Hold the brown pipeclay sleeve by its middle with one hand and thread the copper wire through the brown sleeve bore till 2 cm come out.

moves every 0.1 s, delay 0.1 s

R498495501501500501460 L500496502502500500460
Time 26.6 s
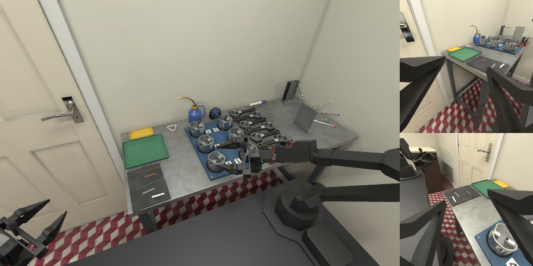C541 R513624360404524516507467594066 L392635321543508590584533457066

R493495504500500500460 L505497507500501500500
R483495508500499498467 L511498515498502501500
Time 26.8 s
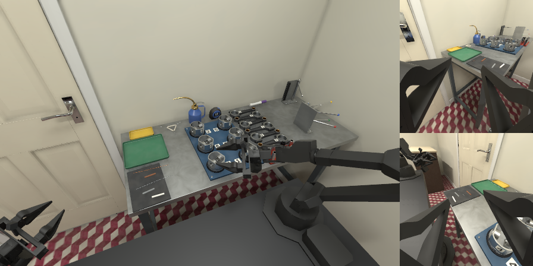C541 R513624361404524516507467594039 L392635321543509590584532457033

R470495513499497496500 L521500525494505503500
R460496516498496494500 L529502532492507504500
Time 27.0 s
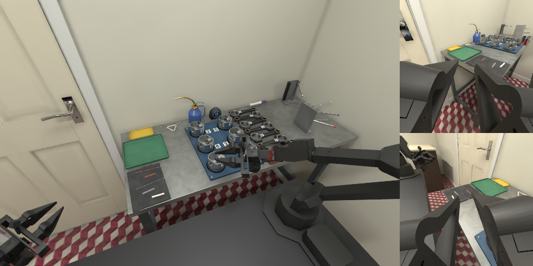C541 R510625362405528515505468595021 L394636324544512589583532455026

R452500519497495492500 L536504538490509505500
R446503522497494490500 L542506543488511506500
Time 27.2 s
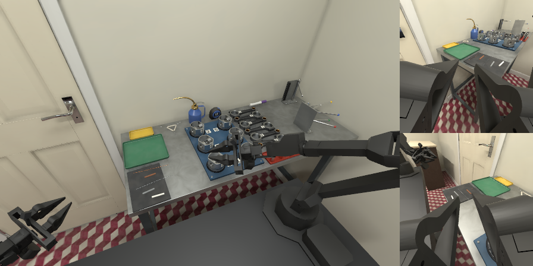C541 R503626365406532512502470595021 L399638330547519586580532449026

R441508525497494488500 L548508547486512507500
R437512527497493487500 L551510551485513508500
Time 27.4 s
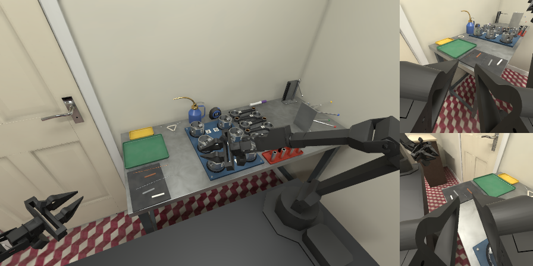C541 R495628369408539508497473596021 L405640336551528581576529442026

R436518528497492486500 L554512553485514508500
R436523528497491486500 L554514554485515509500
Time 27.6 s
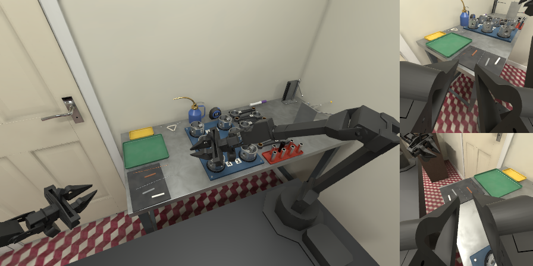C541 R488631372411545505493476597021 L411642342555535576572527436026

R440528528497491486500 L552515553486515509500
R445531526498491486500 L550516551487515510500
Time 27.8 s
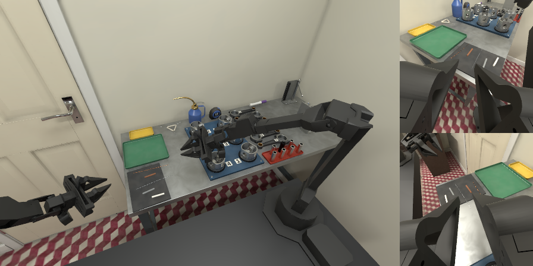C541 R478636376415553499487481597021 L419645350559545567566521428026

R450534525498491487500 L548518549488515510500
R454537524498491487500 L548519546489516510500
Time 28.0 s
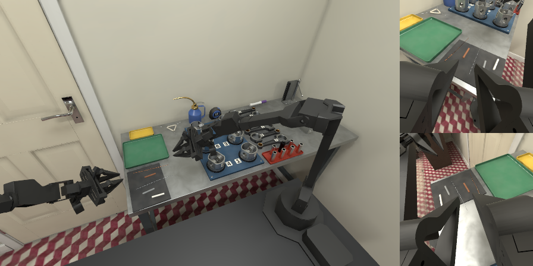C541 R468644381422562493480486597021 L428650360561555556560514421026

R460538523498492488500 L545521543491516510500
R467538523498494489500 L541521538492515509500
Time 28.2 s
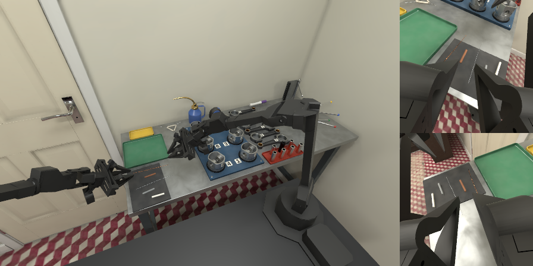C541 R462652385427567488476490597021 L435655367563562547553510416026

R473534521499495491500 L535520533493513508500
R478528518499495493500 L530517528493511507500
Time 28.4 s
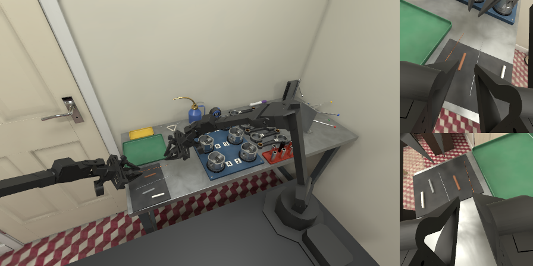C541 R459657387431571486473493596021 L440658371563566541548508413026

R483518514499496495500 L523511522496509505500
R488507511 L516502515
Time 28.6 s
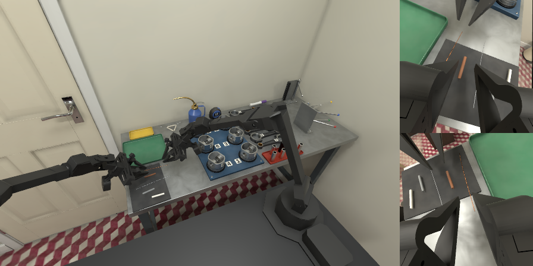C541 R456663390435574483470496595021 L443663375562571534544505410026

L510495509501504501500
R495492507
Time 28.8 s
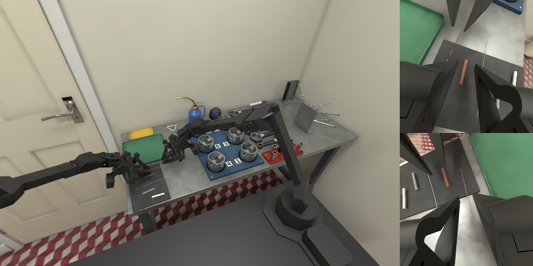C541 R455666390437576481469498595021 L445665376561573531541504409026

hold
hold
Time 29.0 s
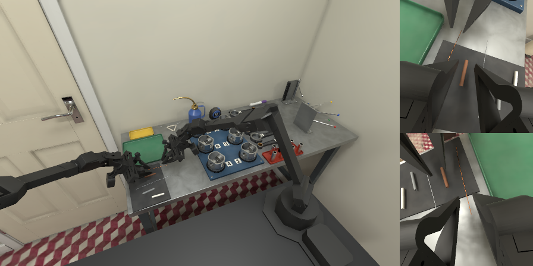C541 R455666390438576481468498595021 L445665377561573530540504408026

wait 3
R497496505502500503493 L501495503502500499494
R498502504 L497501502501500499500
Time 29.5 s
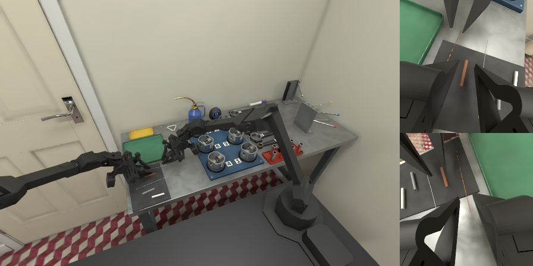C541 R455666390438576481468498595021 L445665377561573530539504408026

R498509503502499503500 L496507502501500498500
R500514502501499503500 L495510502501500498500
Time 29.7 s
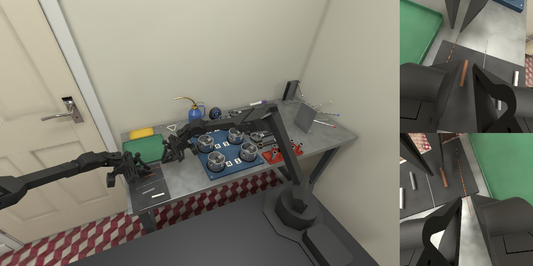C541 R455667391437575481468496595014 L445666377562573530539504408020

R499514503501499503500 L495510503501500498500
R499511504501500503500 L496507504
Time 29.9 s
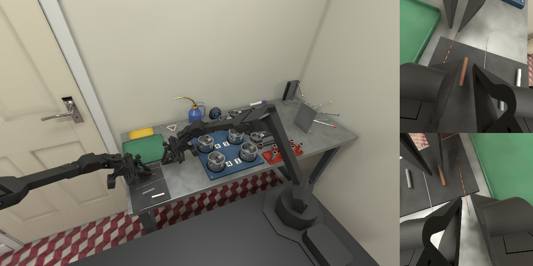C541 R455670390437575481466495594014 L445669376562573529538504408020

R499505504 L497502504
L498498504501499498500
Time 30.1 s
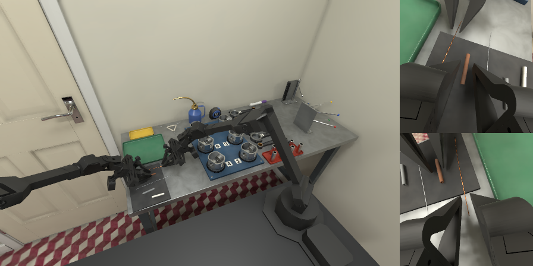C541 R455673390436574481465495594014 L445671376563573528538504407020

hold
hold
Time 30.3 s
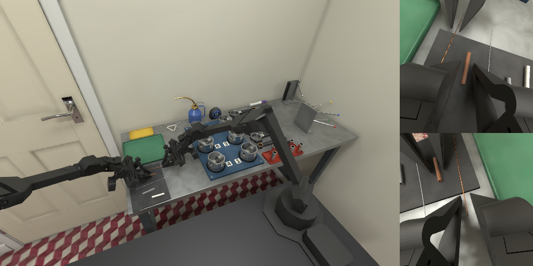C541 R455674390435574481466494594015 L445672376563572528538503407020

hold
hold
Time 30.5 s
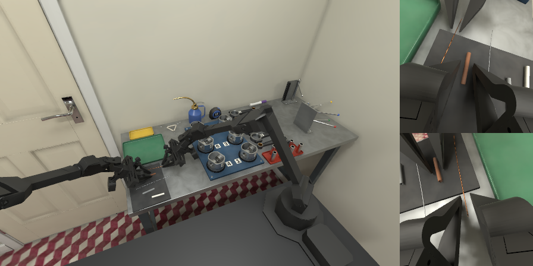C541 R455674390435574481466495594015 L445672376563572528538503408020

hold
R500498503501500501495 L498494504501499500494
hold
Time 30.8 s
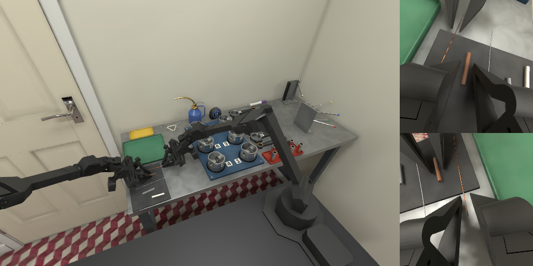C541 R455674390435574481466495594015 L445672376563572528538503408020

R500498504501501501497 L498494504501500499494
hold
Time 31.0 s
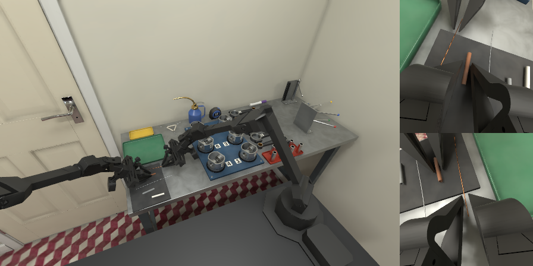C541 R455674390435574480465494594009 L445672376563572529538503408014

R500498505501501501497 L499494503501500499497
hold
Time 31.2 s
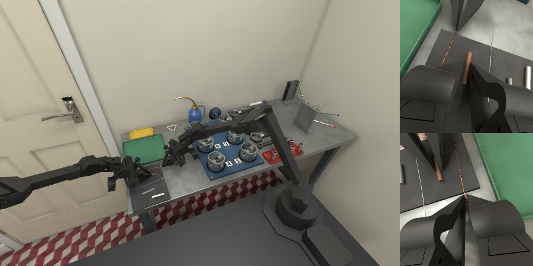C541 R455674390435573480466495594000 L444672376563572528538503408006

L499494504501500500497
hold
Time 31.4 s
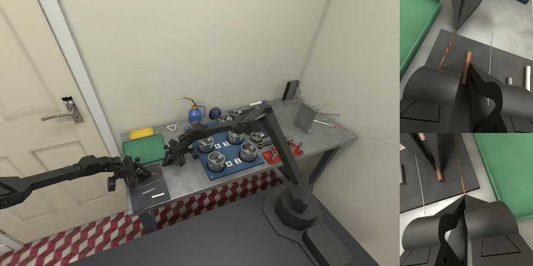C541 R455674390435573480465494594000 L444672376564572528538503408006

R500490505 L498488503502500499500
R499477506502502502500 L495477502504500498504
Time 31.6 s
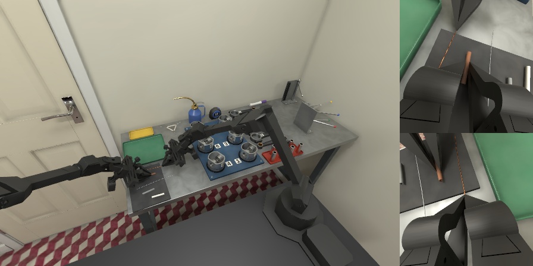C541 R455674390435573480465494594000 L444672376563572528538503408006

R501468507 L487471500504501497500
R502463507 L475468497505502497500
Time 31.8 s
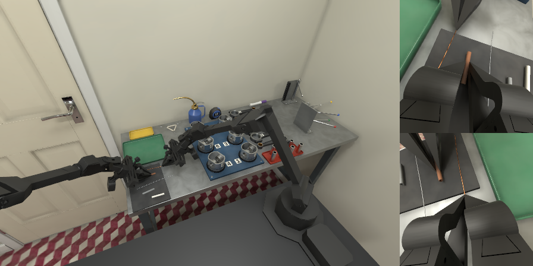C541 R455674390435574480466495594000 L444672376564572528538503407006

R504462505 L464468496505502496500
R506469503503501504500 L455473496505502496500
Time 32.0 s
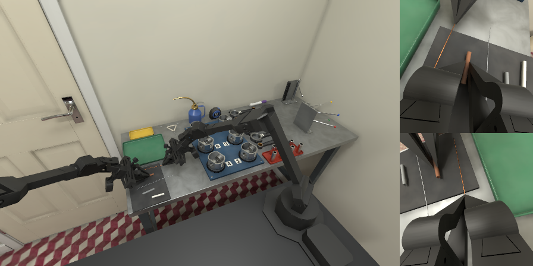C541 R455670391435574481466495594000 L441670374565571527535503406006

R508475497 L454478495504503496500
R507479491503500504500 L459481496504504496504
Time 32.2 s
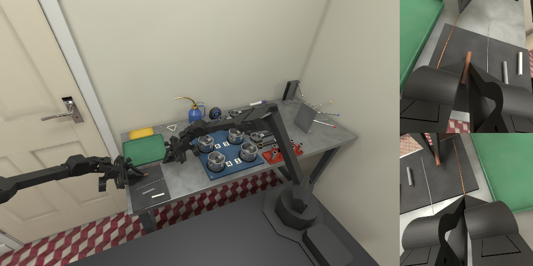C541 R457668390435574481466495594000 L435669372566571526534504406007

R506480487 L469483499504504496500
R504482484 L481487503503504496500
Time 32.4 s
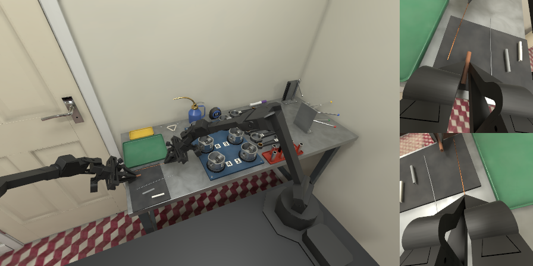C541 R458668389435574482467494594000 L428669371567570525532504405006

R501482482 L490489506503503496500
R500483484
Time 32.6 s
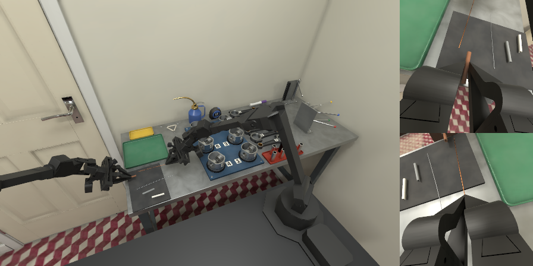C541 R460668386435574482467494594000 L424669371569568523529503404006

R498483488 L498490507503502498500
L499490508
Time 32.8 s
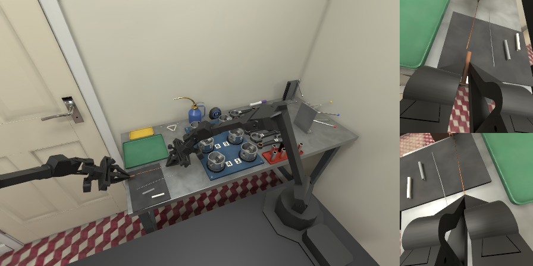C541 R461668384435574482466493594000 L423668370570568523528503404006

hold
hold
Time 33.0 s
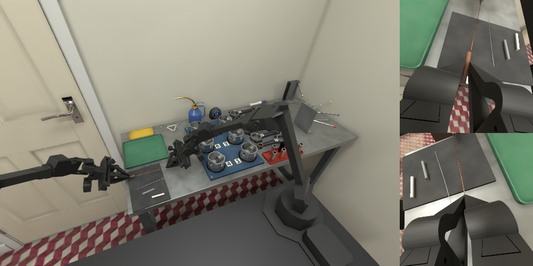C541 R461668383435574482466494594000 L423668370571567522527503404006

hold
hold
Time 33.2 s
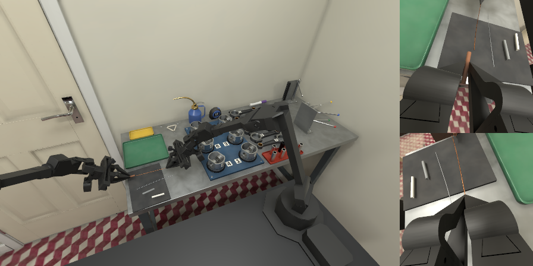C541 R461668383435574482467494594000 L423668371571567522526503404006

R496484501 L499489507
R496486502501500503500 L500487506
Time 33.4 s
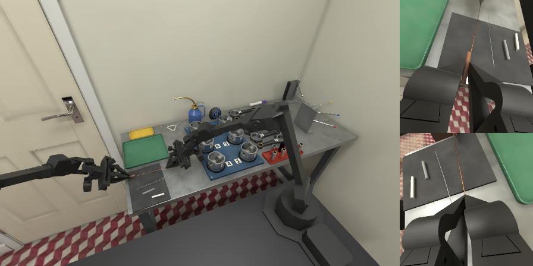C541 R461668383435574482467494594000 L423668371571567522526503404006

hold
hold
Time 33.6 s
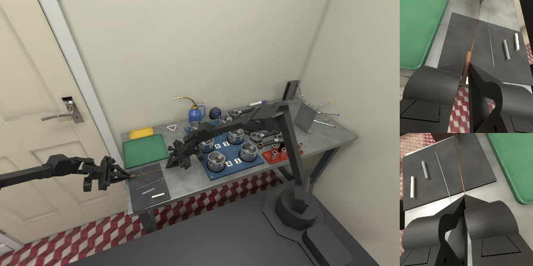C541 R461668383435574482467493594000 L423668371571567522526503404006

hold
hold
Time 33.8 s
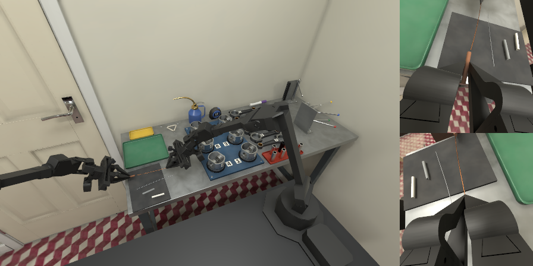C541 R461668383435574482466494594000 L423668370571567521526503404006

hold
hold
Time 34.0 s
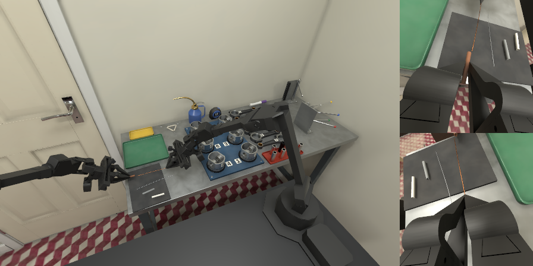C541 R461668382435574482466494594000 L423668370571567521526503404006

hold
hold
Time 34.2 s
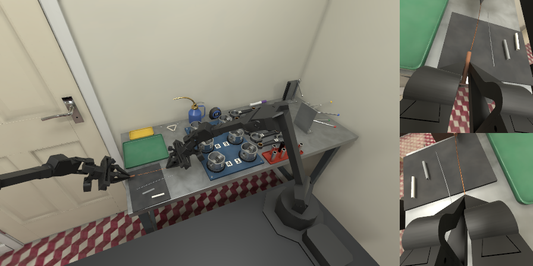C541 R461668382435574482466494594000 L423668371571567521526503404006

hold
hold
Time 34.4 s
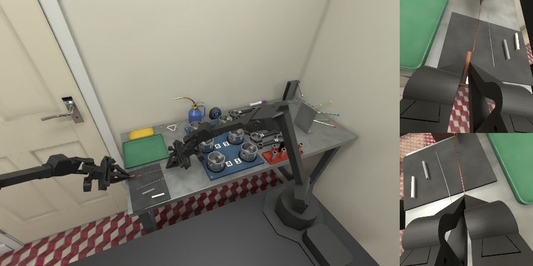C541 R461668382435574482466494594000 L423668371571567521526503404006

hold
hold
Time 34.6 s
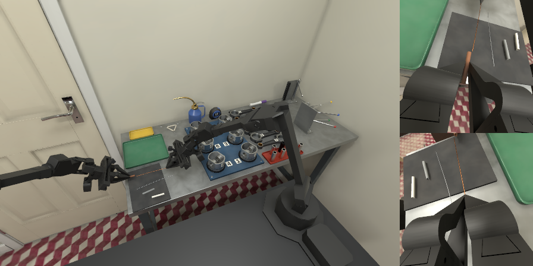C541 R461668382435574482466494594000 L423668371571567522526503404006

hold
hold
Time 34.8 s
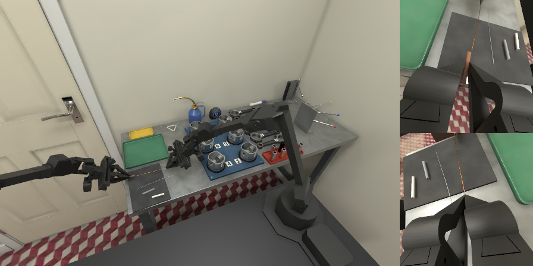C541 R461668382435574482466494594000 L423668371571567522526503404006

hold
hold
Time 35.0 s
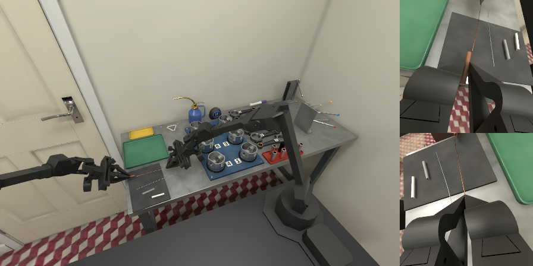C541 R461668382435574482466494594000 L423668371571567522526503404006

hold
hold
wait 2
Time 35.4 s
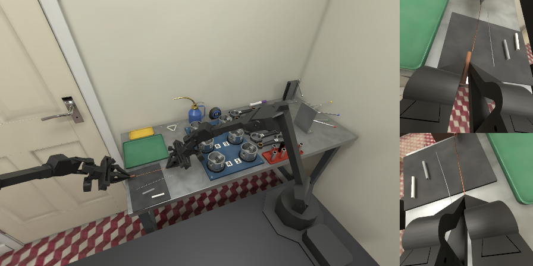C541 R461668382435574482466494594000 L423668371571567522526503404006

hold
hold
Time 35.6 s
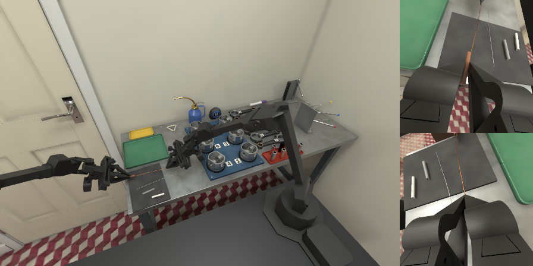C541 R461668382435574482466494594000 L423668371571567522526503404006

hold
hold
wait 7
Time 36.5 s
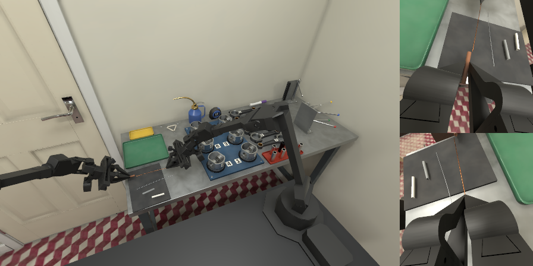C541 R461668382435574482466494594000 L423668371571567522526503404006

hold
hold
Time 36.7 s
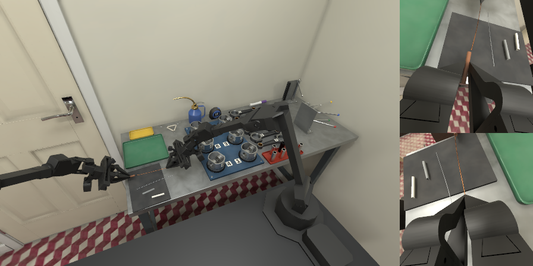C541 R461668382435574482466494594000 L423668371571567522526503404006

hold
hold
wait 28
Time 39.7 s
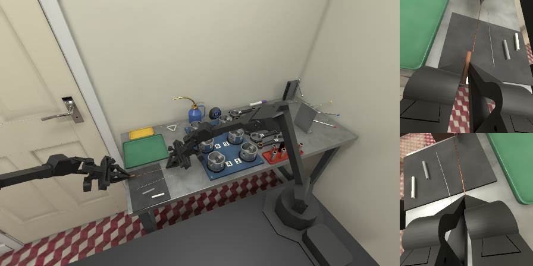C541 R461668382435574482466494594000 L423668371571567522526503404006

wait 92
L503489502503501500500
L506490500503503501500
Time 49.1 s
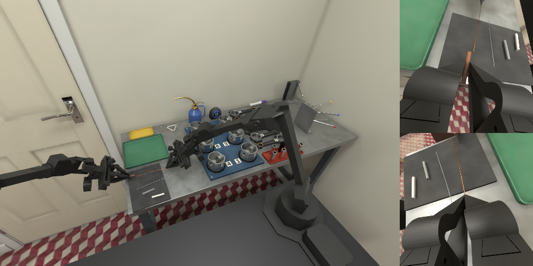C541 R461668383435574482466494594000 L423668371571567522526503404006

L506490499
hold
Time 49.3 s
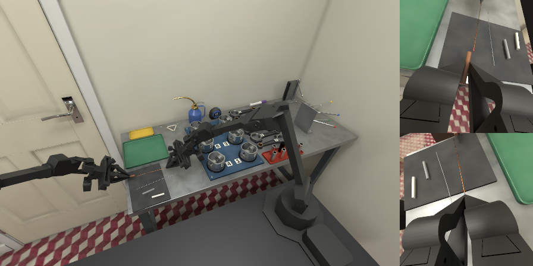C541 R461668383435574482466494594000 L423668370570568521525504403006

hold
hold
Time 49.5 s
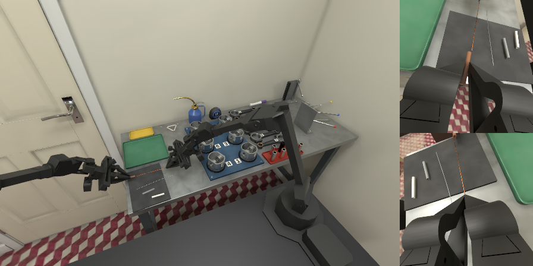C541 R461668383435574482466494594000 L424669370570568520524504403006

L503487504
L503486504503500499500
L502486505
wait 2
L506486503503500498500
L508485502503501498500
L510485501
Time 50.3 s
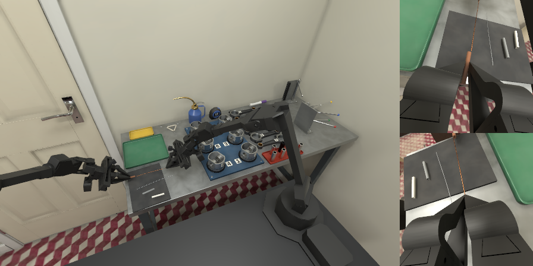C541 R461667383435574482466494594000 L424669370570568520524504403006

L511486500503502498500
L511486499
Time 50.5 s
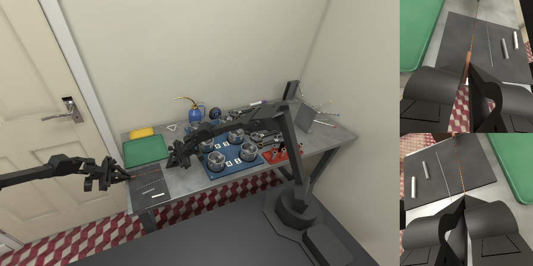C541 R461667383435574482466494594000 L425668370570568520524504403006

L510486500503502499500
L508487500
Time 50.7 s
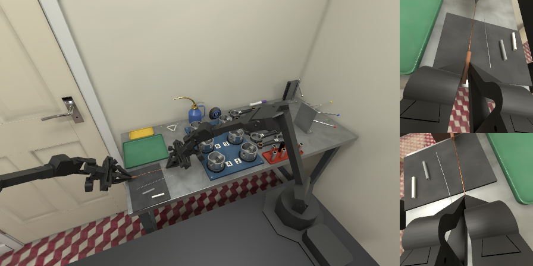C541 R461667383435574482466494594000 L426668369571568520523504403006

L507487501
hold
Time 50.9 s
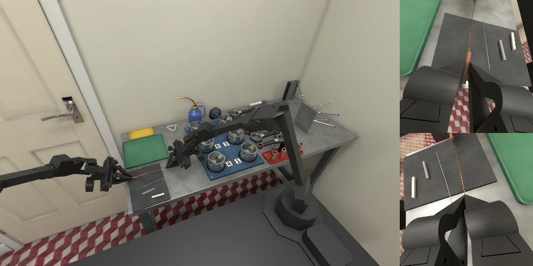C541 R461667383435574482466494594000 L426668369571568519523504403006

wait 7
R496485498502501503500 L506484503503499498500
R495485494502501504500 L508483504503498498500
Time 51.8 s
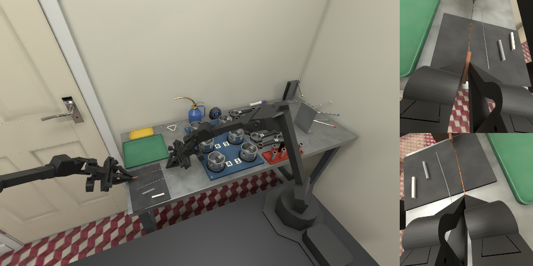C541 R461667383435574482466494594000 L427668369571568519522504403006

R494490491501502503500 L510486505503497498500
R492493490 L512490506502498499500
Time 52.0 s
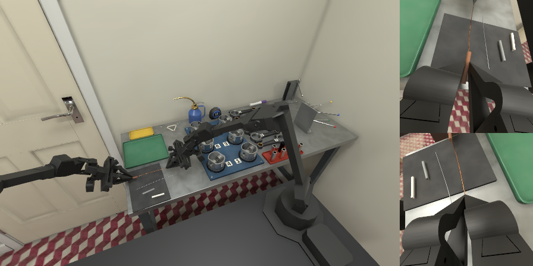C541 R461668382435574482467494594000 L427668369571568520523504403006

R489492494501501503500 L513491506
R486490497 L514491506
